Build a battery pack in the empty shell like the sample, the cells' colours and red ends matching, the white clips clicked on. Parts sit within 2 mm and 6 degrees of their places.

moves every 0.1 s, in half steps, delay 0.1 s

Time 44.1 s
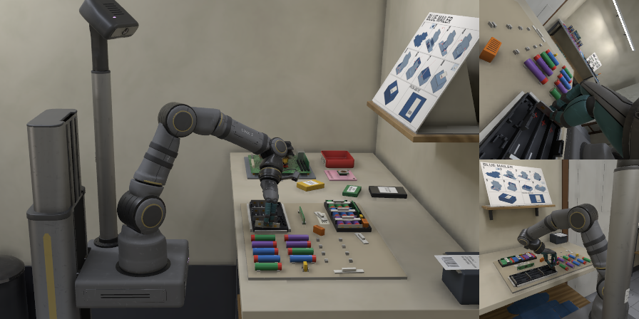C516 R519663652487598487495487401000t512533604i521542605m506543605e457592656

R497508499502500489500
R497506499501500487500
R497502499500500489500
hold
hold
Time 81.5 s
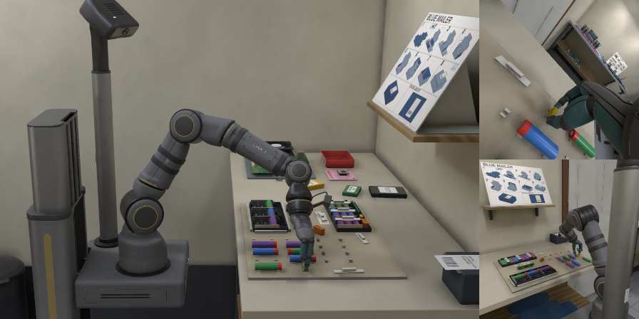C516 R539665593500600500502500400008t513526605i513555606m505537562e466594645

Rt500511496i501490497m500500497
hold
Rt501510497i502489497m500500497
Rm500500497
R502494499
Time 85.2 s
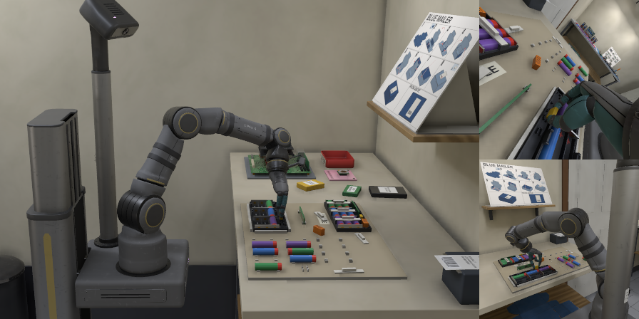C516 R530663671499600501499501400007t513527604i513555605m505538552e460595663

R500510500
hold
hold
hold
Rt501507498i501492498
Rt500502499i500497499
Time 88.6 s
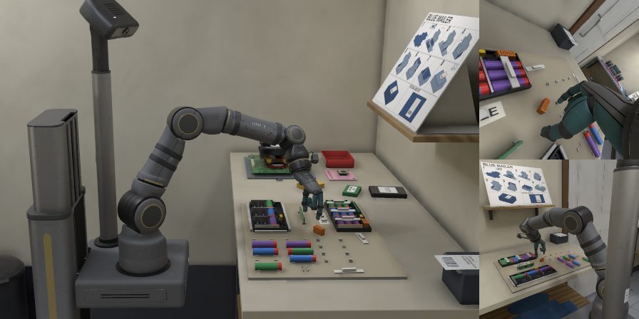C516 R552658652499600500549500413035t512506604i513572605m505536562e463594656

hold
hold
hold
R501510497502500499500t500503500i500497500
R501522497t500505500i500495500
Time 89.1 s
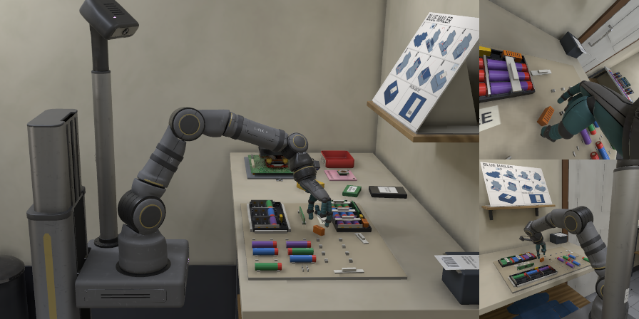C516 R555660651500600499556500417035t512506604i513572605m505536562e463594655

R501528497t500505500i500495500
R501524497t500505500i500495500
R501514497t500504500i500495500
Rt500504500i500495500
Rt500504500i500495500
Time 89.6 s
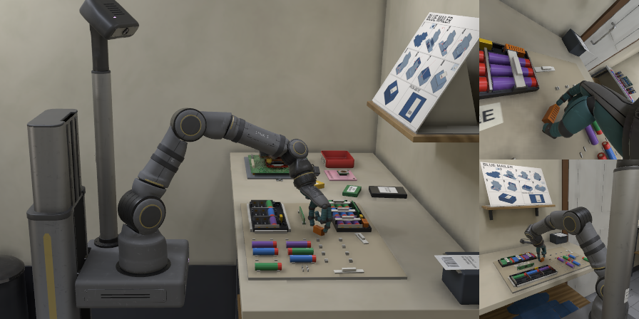C516 R555665650500600500556500417026t513512604i513565605m505536562e464595656

Rt500504500i500495500
Rt500504500i500495500
Rt500504500i500495500
Rt500502500i500497500
Rt501507499i501493498m500500498
Rt501511498i502489497m500500497
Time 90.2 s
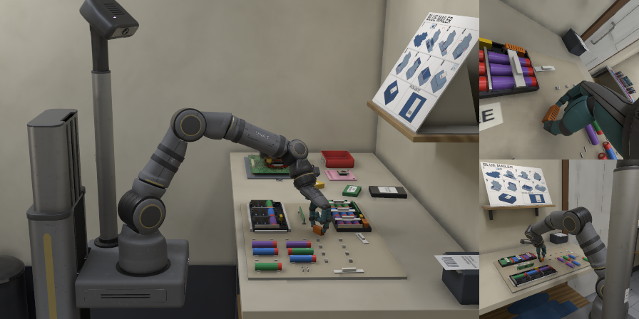C516 R555665650500600500556500417020t513516605i513560606m505536562e464595656

hold
Rt501512498i501489498m500500497
R499498498m500500497
R499492498
R499484498
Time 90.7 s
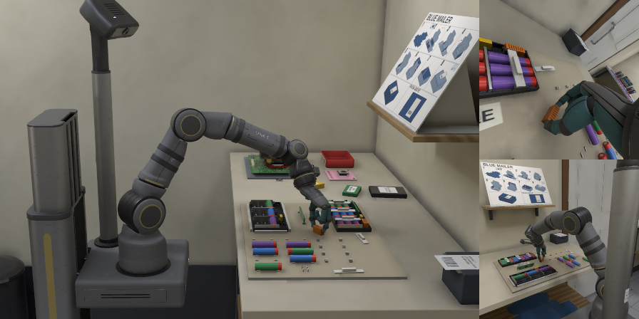C516 R555665650500600500556500417018t513517605i513559605m505537558e464595656

R502472499i501489497m500500497
R498462501500502500500
R485458506500514500500
R464460511500528500500m500501498
R436470522500542500500
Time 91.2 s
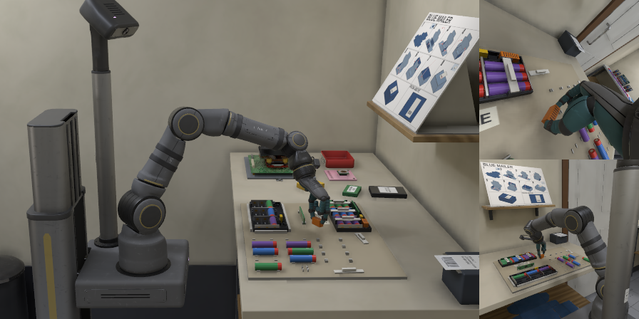C516 R553658651500600500552500414018t513517605i512558605m505537554e463594655

R413480530500550500500
R404494534500554500500
R409504530501554502500
R429514522501548502500
R451520516501538502500
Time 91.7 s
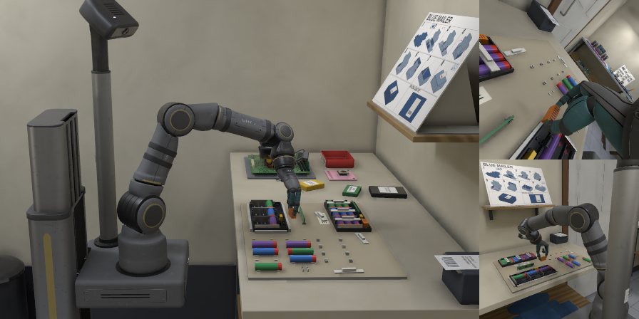C516 R535655657501600501516500401019t513517605i512558605m505538553e456591656

R473516508
R489508504499510503500
hold
hold
R501500497
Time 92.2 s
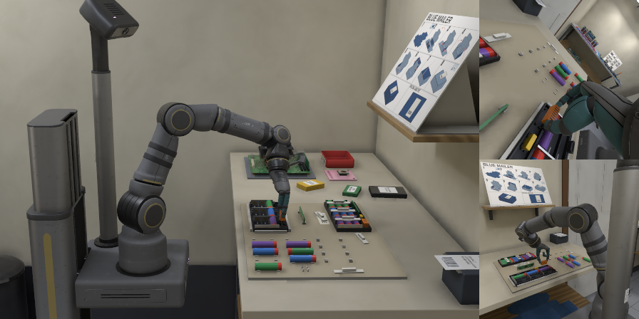C516 R530658659500600500503500400019t513517605i512558605m505538553e456592657

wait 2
R501502497
R501506497t500512498
R501512497
R501514497500498500500
R499514498
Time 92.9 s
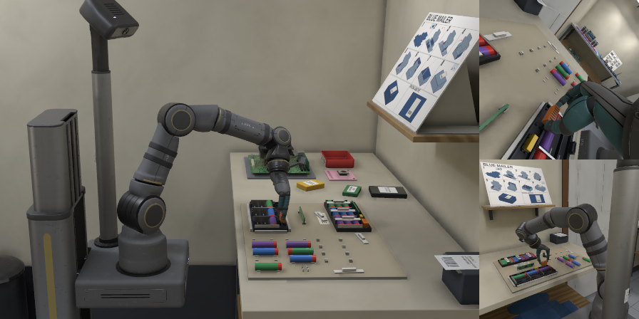C516 R530659659500600500503500400019t513517605i512558605m505538553e456592657

R501512497
R501512497
R501512497
R501510497
R501510497
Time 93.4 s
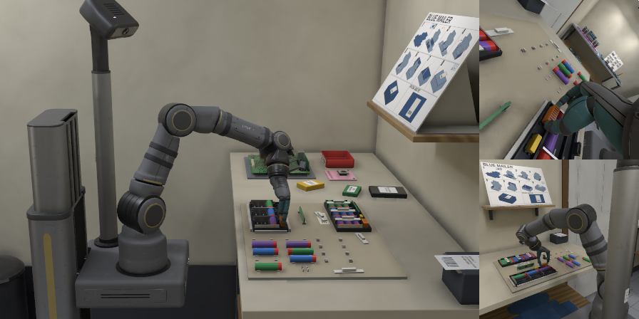C516 R530662659500600500504500400019t512517605i512558605m505538553e457592658

R502510499
R500510500
hold
R499502498
hold
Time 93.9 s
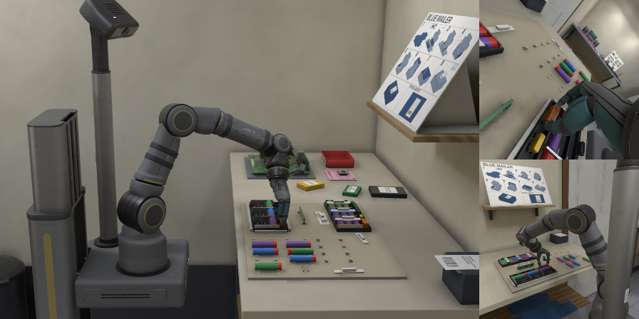C516 R530664659500600500504500400019t512517605i512558605m505538553e457592658

hold
Rt500508499i501493499
Rt500502500i500498500
Rt500499500i500501500
Rt500498500i500501500
Rt500498500i500502500
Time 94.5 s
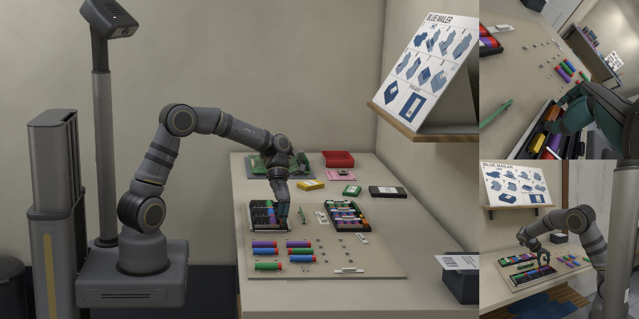C516 R530664659500600500504500400021t512515605i512560605m505538553e457592658

Rt500497500i500502500
Rt500495500i500506500m500499502
Rt500497500m500500505
Rm500499506
Rm500499506
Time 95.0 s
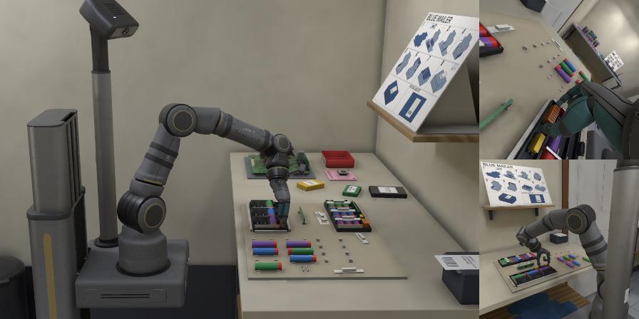C516 R530664659500600500504500400028t512511605i512566605m505537556e457592658

Rm500500505
hold
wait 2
R502498499
R502496499
R501492497
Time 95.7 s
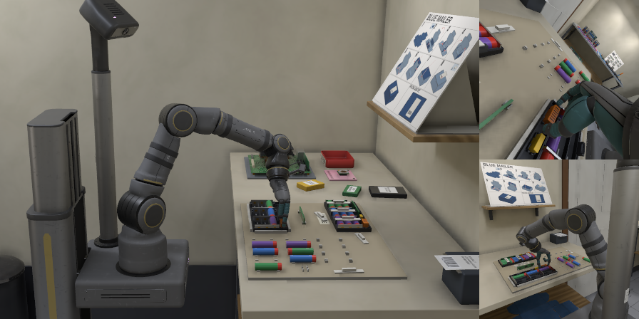C516 R530664659500600500504500400028t512511605i512566605m505537562e457592658

R499482498
R499474498
R499472498
R501478497
R502486499500498500500
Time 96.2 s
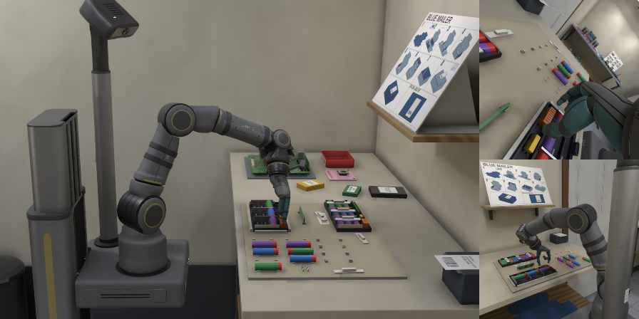C516 R530660659500600500504500400028t512511605i512566605m505537562e456592657

hold
R500498500
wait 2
Ri501501500
Rt500497500i501505501m499500506
Rt500490500i503513501m499506523
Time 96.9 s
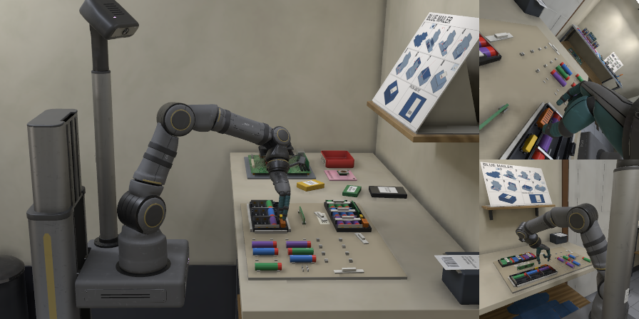C516 R530659659500600500505500400029t512511605i513567605m505537562e456592657

Rt500483500i505519500m499528539
Rt501481498i504517498m500547536
Ri502511498m501544521
Ri503505498m501531505
Rm501514500
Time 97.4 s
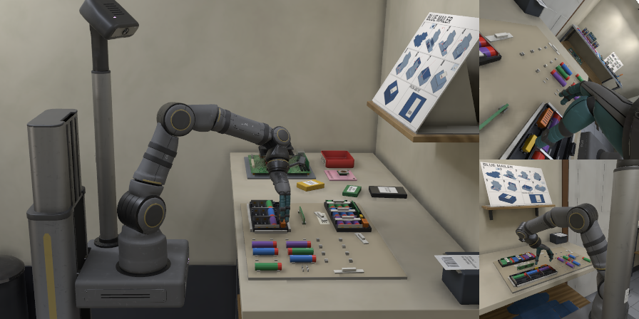C516 R530659659500600500505500400081t513491604i517588604m505580605e456592657

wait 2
Rm500501500
hold
R503494501500494500500t500510501i500496500m500495500
R507484506500478500500t500516501i500491500m500489500
R512476515500458500500t500516501i501491500m500488500
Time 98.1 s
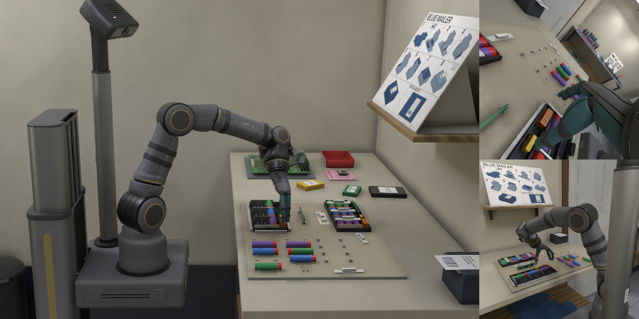C516 R531658659500600500507500400079t513494604i519583606m506587605e456591657

R519478523500442500500t499514500m500488500
R525484531502434499500t499513500i501493499m500488500
R526492535502432499500t500513500i500490499m500488500
R528496536499430498500t500512500i500490500m500488500
R528500534499430498500t500503500i500488500m500488500
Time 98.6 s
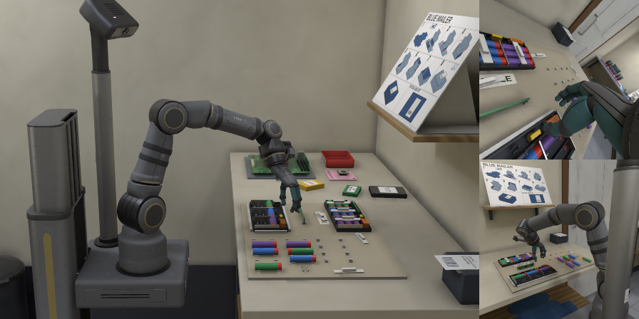C516 R535655665500600500550500413041t513515604i520569605m506568605e452589653

R528498536500430500500t500502500i500493500m500495500
R526498535500432500500t500502500i500494500m500495500
R527498537502430499500i500496500
R528502534502430499500t500501500i500498500
R527504533502430499500t501505499i499496499m500496499
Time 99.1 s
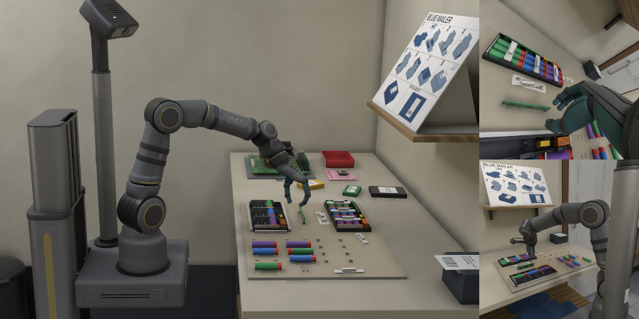C516 R541655673500600500587500451026t513520604i520559605m506558605e449588650

R525510531500430500500t500501500i500499500m500499500
R521518526500436500500t500504499i500497499m500498499
R518528519500448500500t500499500i500501500m500501500
R512528510501464497500
R506518504501480497500t500498501
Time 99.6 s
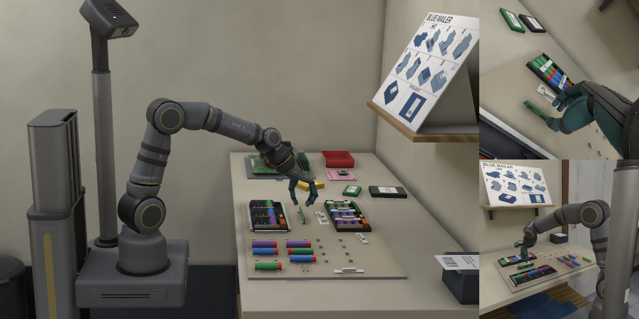C516 R546658680500600500600500497022t513523604i520557605m506556605e450588649

hold
hold
hold
R500512500501500502500t500503500i500499501m500499501
R500526500499500503500t500506500i500496501m500496501
R499532498t500506500i500496500m500495500
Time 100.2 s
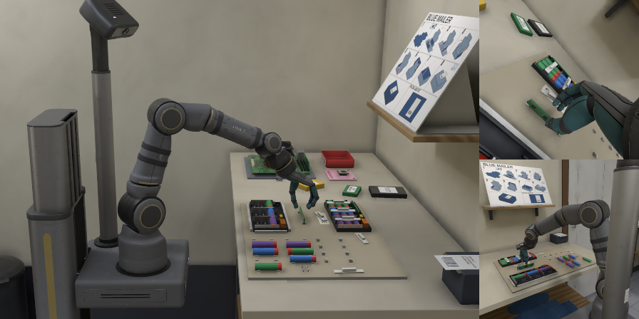C516 R546660680501600500600499503024t513521605i520558605m506557605e451588649

R499526498t500505500i500493500m500494500
R499516498501500502500t500505500i500493500m500494500
Rt500505500i500494500m500495500
Rt500505500i500493500m500494500
Rt500505500i500493500m500494500
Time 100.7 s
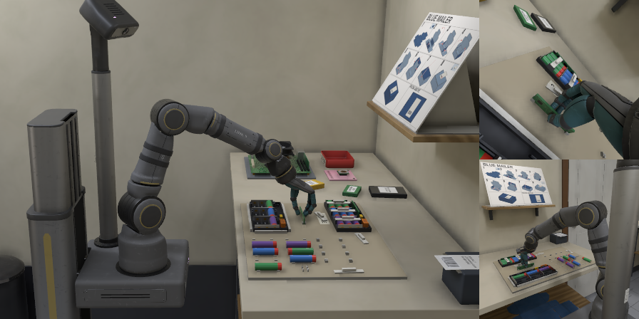C516 R546666680499600500600501503008t513529605i520549606m506549606e453589650

Rt500505500i500494500m500494500
Rt500502499i500497499m500498499
Rt501517493i498491496m499493495
Rt504531483i496485492m498486490
Rt506539474i494481489m498483488
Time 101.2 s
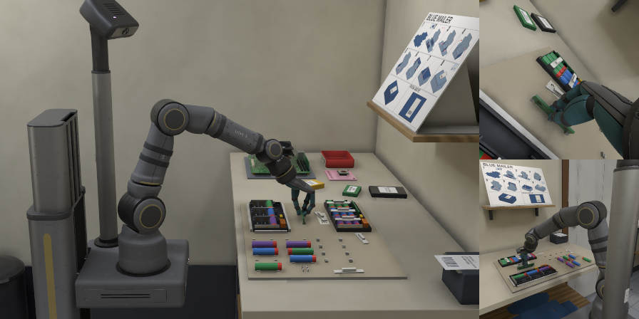C516 R546666680499600500600501503000t513531605i520544606m506545605e453589650

R499498498t506538475
R499492498i496479489m498482489
R500484500t506536477
R500470500
R493462503
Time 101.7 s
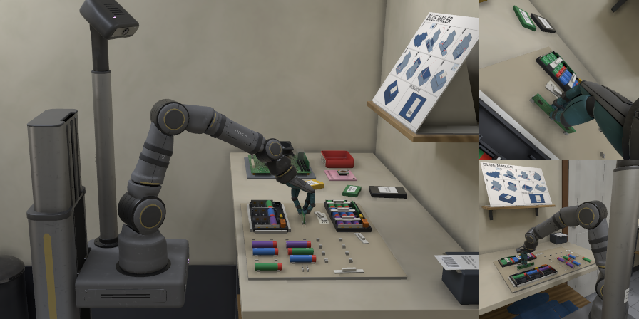C516 R546665680499600500600501503000t513535604i520544606m505545605e452589650

R462462523496500495500
R428472546492498490500
R410490557491498488500
R419506552492500490500
R448510532495500493500
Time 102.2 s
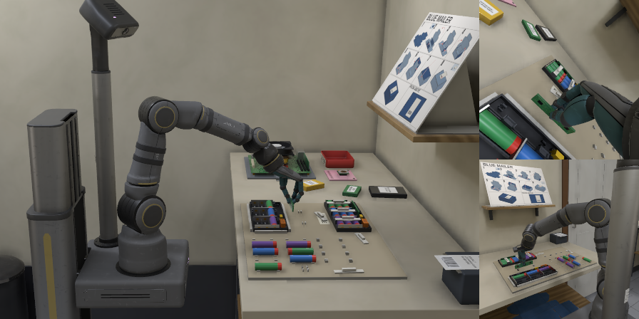C516 R536658687504600496600496504000t513534604i520544606m505545605e445586646

R476506515
hold
hold
hold
R501502497
R499506498
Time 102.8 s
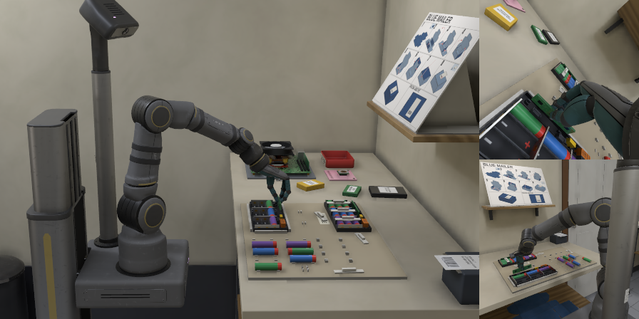C516 R529660691507600494600493504000t513534604i520544606m505545605e442586645

R499512498
R500514500
R500514500
R499512498
R500510500499502498500
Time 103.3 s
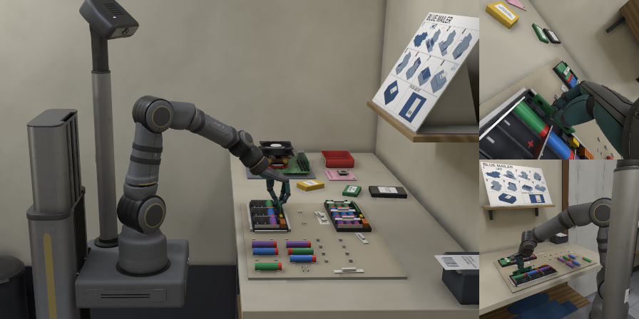C516 R529662691507600494600493504000t513534604i520544606m505545605e443586646

R501508502
R500506506502500499500i494478488m498481488
R501504502506500500500
R500502500509500501500
R501502497509500501500
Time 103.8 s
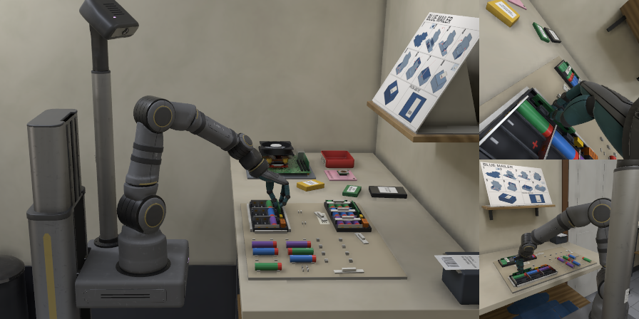C516 R529664692507600495600493503000t512534604i520544606m505544605e443586646

R501502497509500501500
hold
hold
R500500500
hold
